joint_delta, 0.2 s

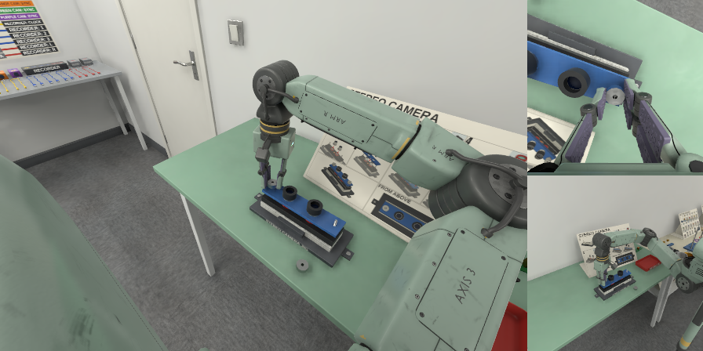R joints 13 105 -73 105 -71 101 -102, 568 308 99, 0 0 -100, -31 95 0, 24. Torso joints 588. Base. Camera 221 54 477, 59 48 -64, 63 -77 0

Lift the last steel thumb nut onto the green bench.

R498496505499496509203496 B500500500
